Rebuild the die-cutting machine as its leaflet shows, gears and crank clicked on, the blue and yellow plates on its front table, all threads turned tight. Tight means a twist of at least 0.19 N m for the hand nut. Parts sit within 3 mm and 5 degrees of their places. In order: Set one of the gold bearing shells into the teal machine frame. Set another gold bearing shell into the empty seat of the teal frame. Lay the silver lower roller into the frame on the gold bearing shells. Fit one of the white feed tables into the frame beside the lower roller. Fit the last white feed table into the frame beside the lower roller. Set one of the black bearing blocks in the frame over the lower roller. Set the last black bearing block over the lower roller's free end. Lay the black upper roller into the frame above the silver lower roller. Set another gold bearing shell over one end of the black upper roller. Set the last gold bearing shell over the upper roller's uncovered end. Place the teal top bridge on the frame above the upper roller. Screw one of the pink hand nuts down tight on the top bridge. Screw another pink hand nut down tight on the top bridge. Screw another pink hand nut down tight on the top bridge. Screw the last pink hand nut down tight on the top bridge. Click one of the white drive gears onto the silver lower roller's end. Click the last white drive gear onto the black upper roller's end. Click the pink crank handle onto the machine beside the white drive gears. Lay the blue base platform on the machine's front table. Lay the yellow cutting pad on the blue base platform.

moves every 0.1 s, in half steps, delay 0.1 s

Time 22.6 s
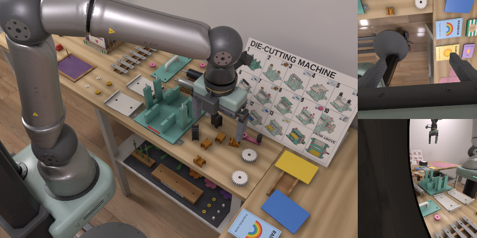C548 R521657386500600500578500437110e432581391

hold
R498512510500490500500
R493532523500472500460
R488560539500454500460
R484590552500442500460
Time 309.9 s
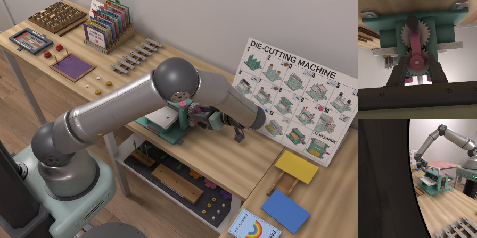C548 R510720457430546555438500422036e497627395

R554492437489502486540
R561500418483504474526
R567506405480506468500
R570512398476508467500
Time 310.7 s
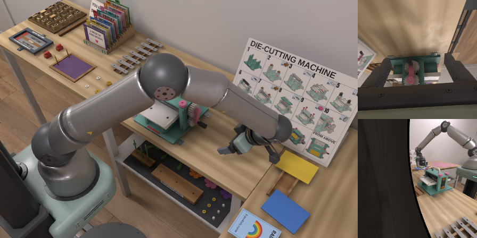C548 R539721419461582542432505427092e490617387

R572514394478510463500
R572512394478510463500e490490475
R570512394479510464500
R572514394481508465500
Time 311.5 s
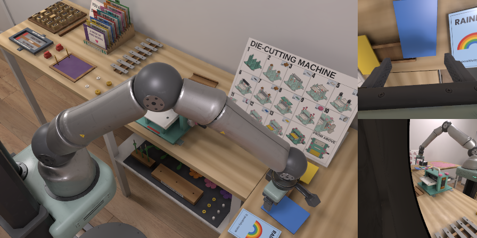C548 R569728373512598516429520432092e490619378

R513522491
hold
hold
hold
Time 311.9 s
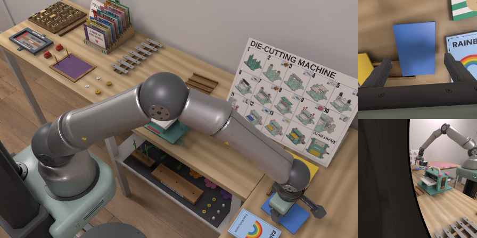C548 R572732371514598515429521432092e492621377

hold
hold
R503524508500502500497
R506548511498502499500
R508554511
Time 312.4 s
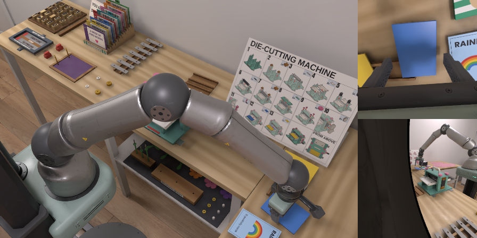C548 R572737372514598514429520433089e494624377

R506544507
R503524504
R501508503
R501506503501500498484
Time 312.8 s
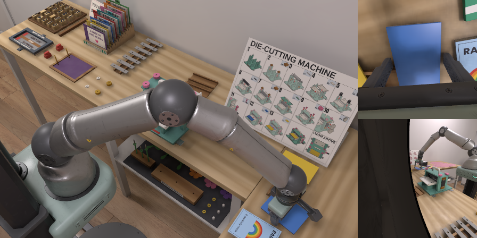C548 R573742373514598514429520433089e496627378

hold
R501506503503500499500
hold
R501504503502500501493
R501504503502500501504
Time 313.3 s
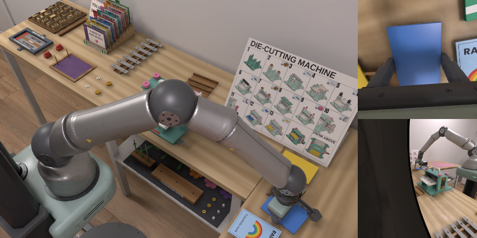C548 R573742373515598514429520433079e496627378

hold
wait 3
R496476505
R485450513
R451442534500498500500
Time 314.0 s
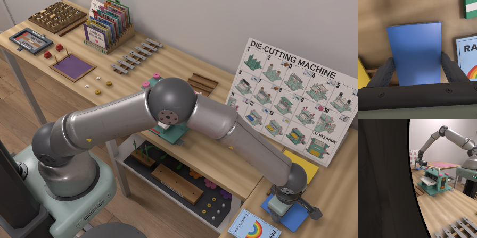C548 R572737374515598514429521433079e494623379

R419452559497496501500
R403462574496496503500
R398470576498496504500
R395476577498496504500
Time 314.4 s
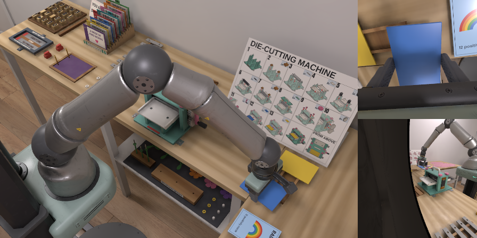C548 R552728389513598513431519431079e480606387

R395480579498496504500
R395482579499496502500
R395484579497496501500
R395486579496496503500
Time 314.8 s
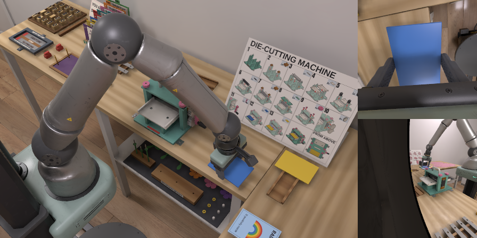C548 R528724407512599512432517428079e466595396

R396488579498494504500
R397488578
R396488579498496504500
R396490581498496504500
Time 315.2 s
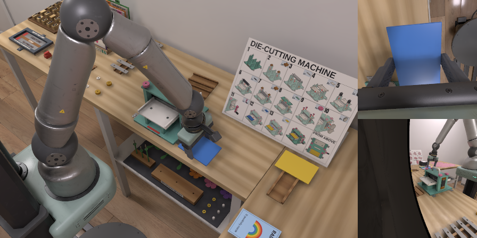C548 R505721425510599511435515426079e451588405

R397492582499496502500
R398492580499496502500
R397494582498496504500
R402496582499496502500
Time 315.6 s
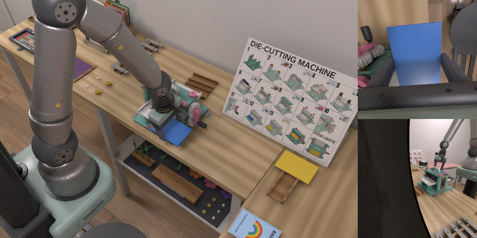C548 R482720443508599510437513424079e438585411

R413502576499496502500
R447512561e495506529
R481520544
R499516522
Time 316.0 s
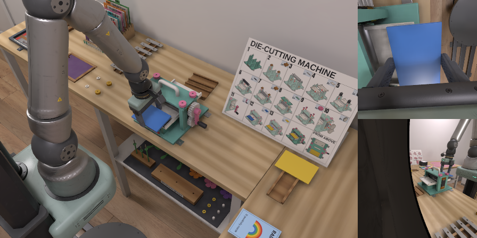C548 R469722456508599509438512423079e435586417

R501506507
hold
hold
hold
hold
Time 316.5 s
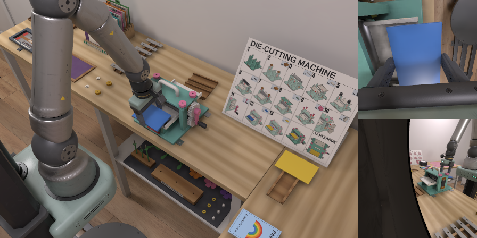C548 R470723457507599510438512423079e436586418

R500498500
R501498498
hold
hold
hold
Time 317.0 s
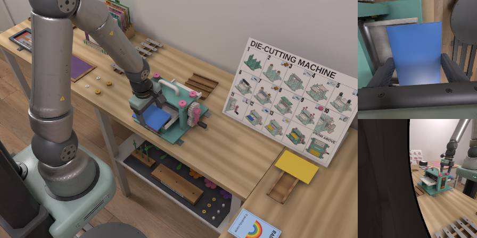C548 R470723457507599509438512423079e435586418

R501500503
R504502506
R504504506
R502508505
R501510503
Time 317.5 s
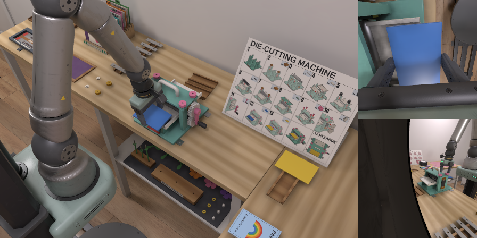C548 R470724458507599509438512423079e437587420

R500510500
R499510497
R500508500
hold
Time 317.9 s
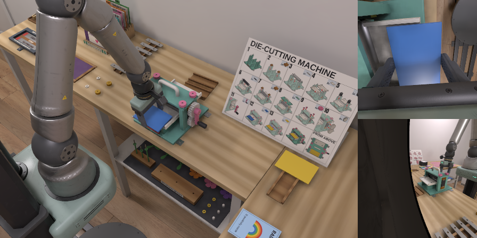C548 R470726458507599509438512423079e438588422

R500500500
hold
hold
R500500500500500500510
R500500500500500500508
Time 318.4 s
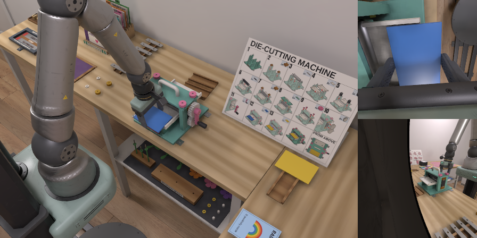C548 R470726458507599509438512423080e438588422

hold
hold
R500500500501500498500
R500498500507500494500
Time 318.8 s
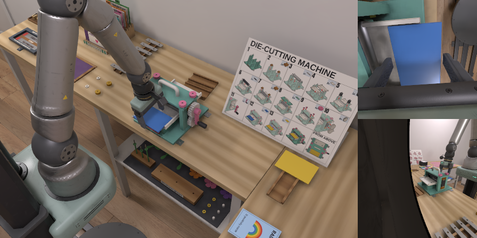C548 R470726458508599510438513423087e438588422

R499494497511500492500
R499494497511500492500
R502496501507500494465
R506498507504500497500
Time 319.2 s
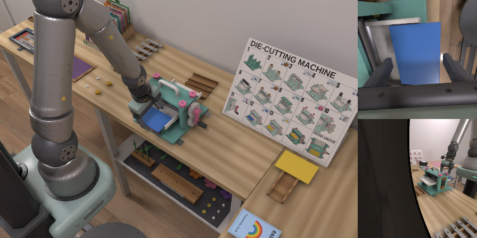C548 R470725458513598517439522424073e437586419

R508500511
R509500513
R510500511
R506500510
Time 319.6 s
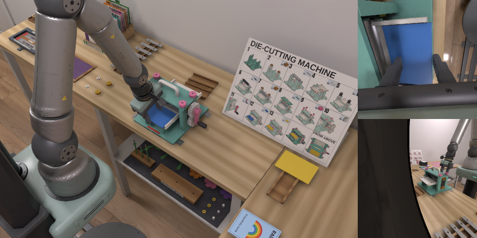C548 R472725461514598517439522424052e438587420

R506500507
hold
hold
hold
R489480486
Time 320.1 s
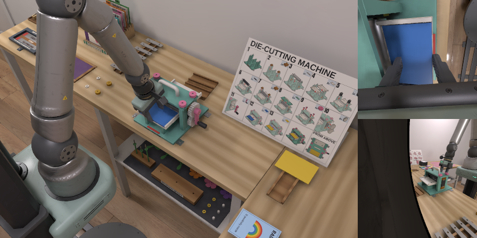C548 R473725462514598517439522424052e438587420

R480456473
R485428475
R501408485497500501500
R521394483496500503500
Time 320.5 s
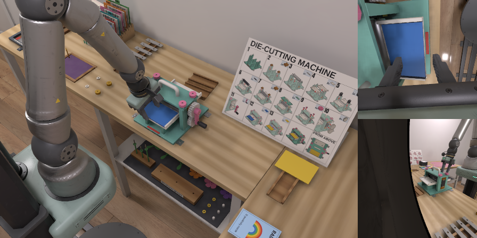C548 R470713457514598517439522424052e426581405

R539390478496500505540
R558396474494500504540
R574408470494500504537
R589422467
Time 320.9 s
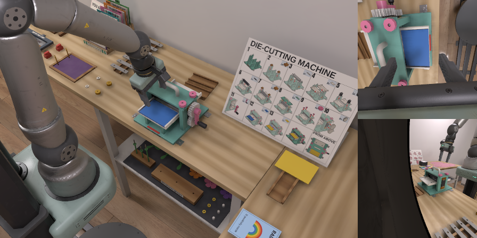C548 R480690452511598514439518423095e419580394

R599434463496502503500
R605450459494502504500
R613462458494500504500
R615474457495500502500
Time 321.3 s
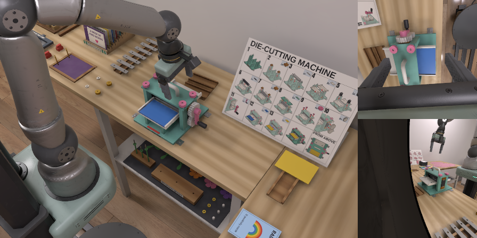C548 R503676443508599510438513423095e427581399

R615484457495502502500
R617494458495502502500
R617504458495500502500
R617514458495500502500
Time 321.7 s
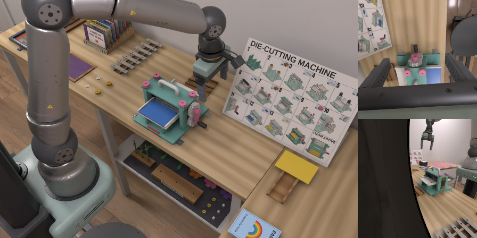C548 R529673434506600507437509423095e445586409

R616524460496500503500
R613534458496500503500
R610542459495502502500
R606552463495502502500
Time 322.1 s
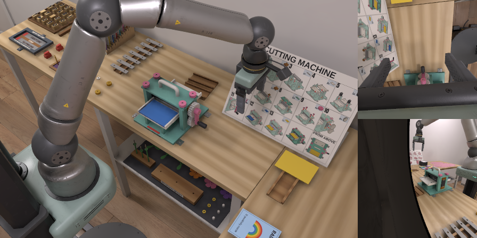C548 R554679424503600503437504423095e468599414

R600564465495500502500
R593576466496500500500
R585586469497500501500
R574596475496500503500
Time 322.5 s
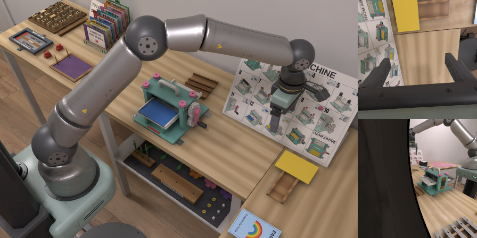C548 R576694416501600499436500423095e489620413

R560606480496502500500
R542610486496502500500
R528608491
R515590496
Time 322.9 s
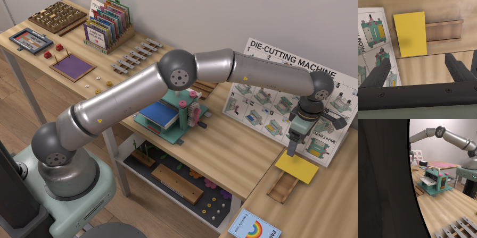C548 R587717412499600496436496423095e501640411

R504566500
R499534502
hold
R500498500
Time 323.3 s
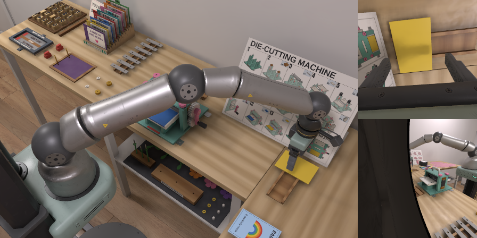C548 R589730412499600496436497423095e503644412

hold
R502504501
R504518502503498499500
R510534502506498501500
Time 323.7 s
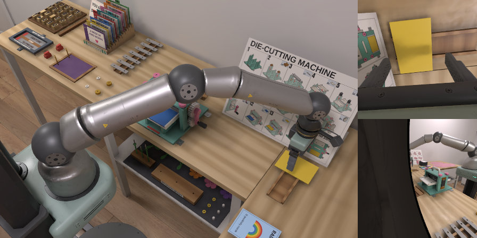C548 R589730412499600497436497423095e503645411

R510544502506498501500
R508546502
R504538502
R502530501501500498500
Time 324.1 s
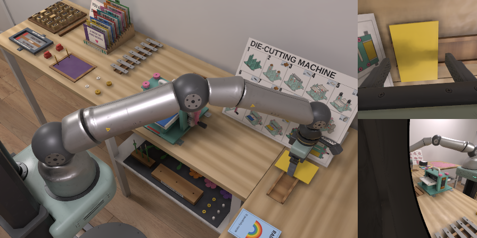C548 R591739412499600500437499422095e505653410

R500518500
hold
hold
R500498500500500500479
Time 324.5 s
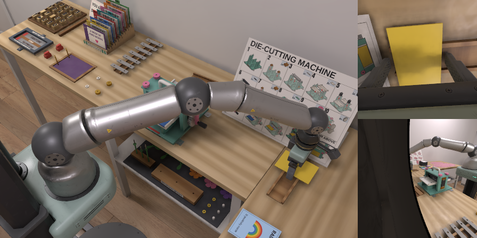C548 R591743412500600500437500422095e506654410

hold
hold
hold
hold
R500500500500500500493
R500500500500500500504
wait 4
R497472501
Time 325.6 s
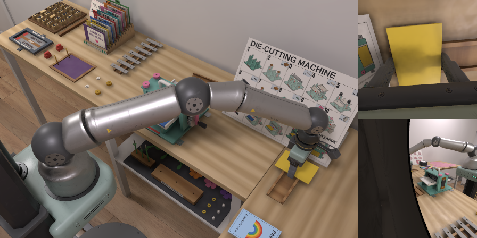C548 R591743412500600500437500422079e506654410

R489442504
R461422513503500499500
R432420523
R406424531503500499500
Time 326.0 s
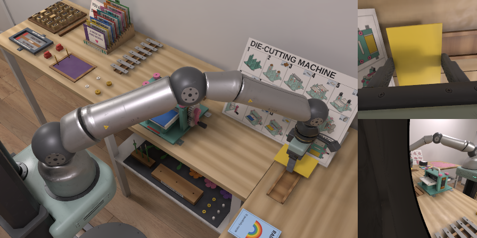C548 R585730414501600502437502422079e498635413

R393438534
R388448536501500498500
R386456539503498499500
R383460538
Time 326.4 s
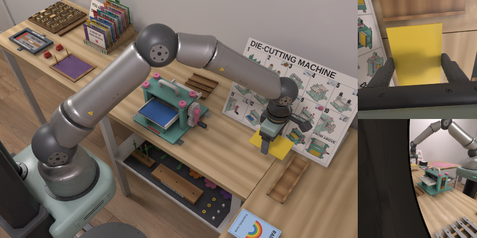C548 R561716422503600503437504422079e479610417

R383464538502500501500
R382468540503500499500
R381472541
R379476541501500498500
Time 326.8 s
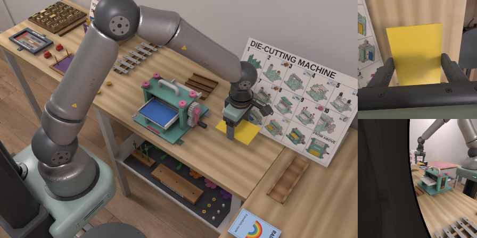C548 R535709431504600505438506422079e459594417

R381480541503500499500
R379484541503500499500
R381490541503500499500
R380496543503500499500
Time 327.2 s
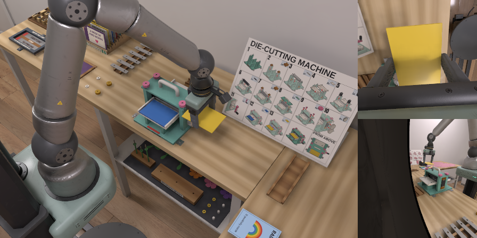C548 R508705440506600507438509422079e440585412

R380502543
R380512543503500499500
R387526544
R403550541503500499500
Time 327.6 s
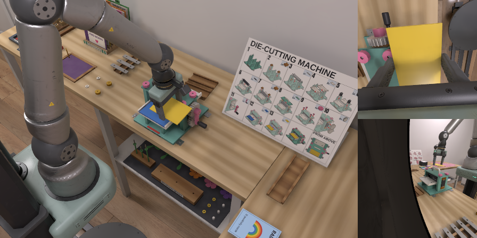C548 R482707449507599509438511422079e428582407

R428568535
R465566528
R497550521
R507526512
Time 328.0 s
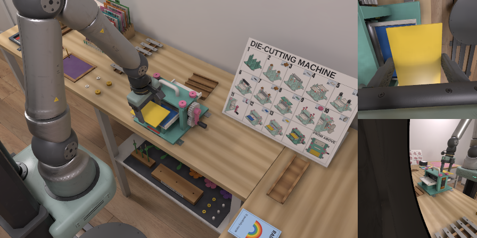C548 R469720457508599509438512422079e432585419

hold
hold
R501500498
hold
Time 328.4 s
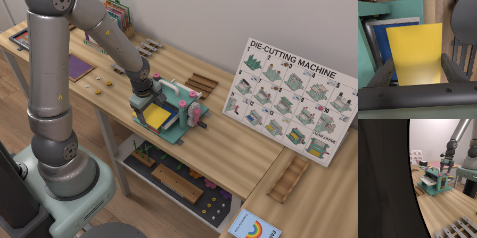C548 R470722458507599510438512422079e433586420

R502504501
R503508504
R504510502
R502510501
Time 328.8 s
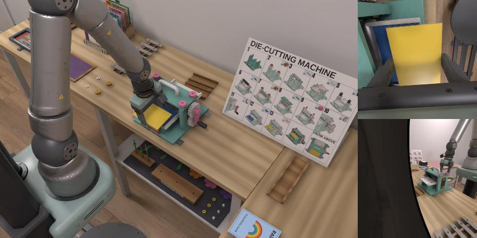C548 R471724458507599509438512422079e434587421

R500510500
R500510500
R500510500
hold
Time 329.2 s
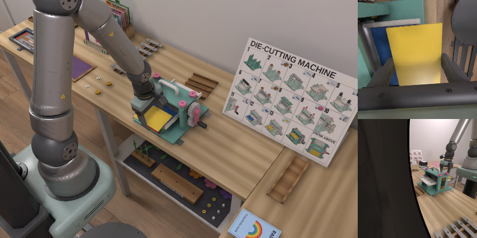C548 R471726458507599510438512422079e436588423

hold
R500500500500500500510
R500500500500500500508
hold
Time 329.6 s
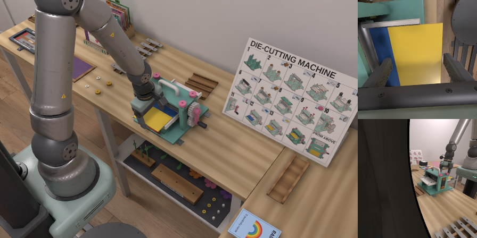C548 R471726458507599510438512422088e436588423

R498496499504500497500
R498492499508500493500
R498490499511500492500
R500492500511500492465
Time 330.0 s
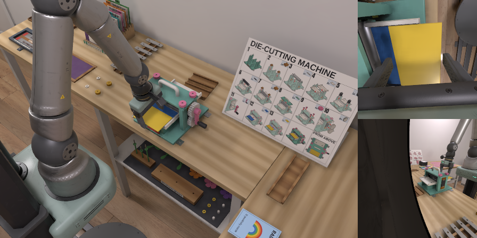C548 R470725458512598515439519423087e435586420

R501494503507500494500
R504498506
R505500509
R506500510
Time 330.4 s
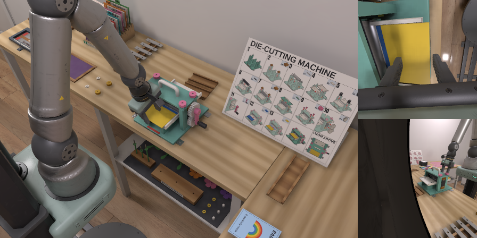C548 R471724459514597518439522424052e434586419

R507500508
R507500508
R507500508
R506500507
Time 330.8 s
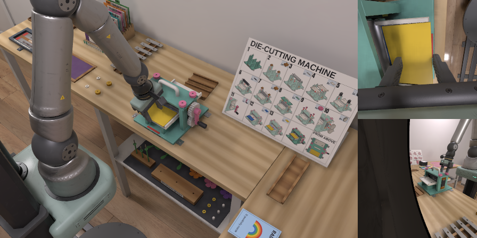C548 R473724461514597518439522424052e435587420

hold
R501500503
hold
hold
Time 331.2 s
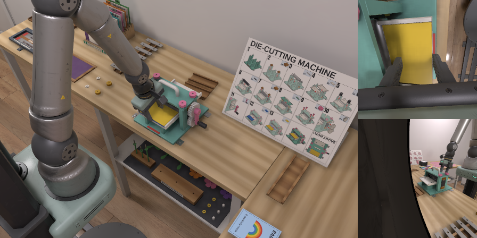C548 R473724462514597518439522424052e435587421

R489480486
R479456475500500500538
R481432475496500503500
R489414486490500506500
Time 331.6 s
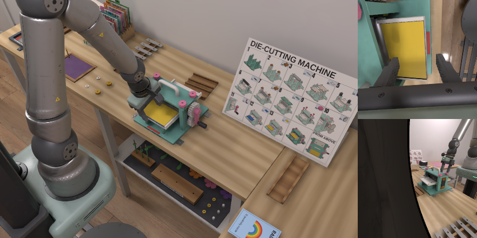C548 R470715458513598517439521424090e427583411

R497396496487500509500
R504384502486500511500
R509382509485500513500
R510390511485500513500
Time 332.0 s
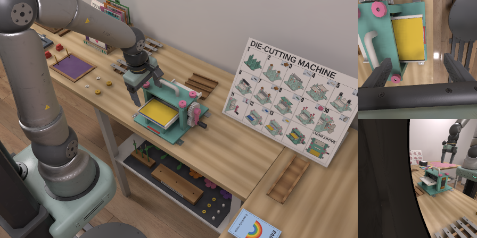C548 R470690458505600507438509422090e420580397

R508416511487500509500
R506444510491500505500
R504472506496500503500
hold
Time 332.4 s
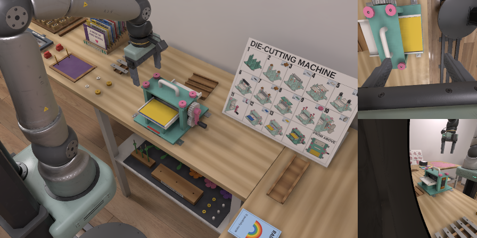C548 R471677459501600500438501422090e419580396

hold
hold
hold
hold
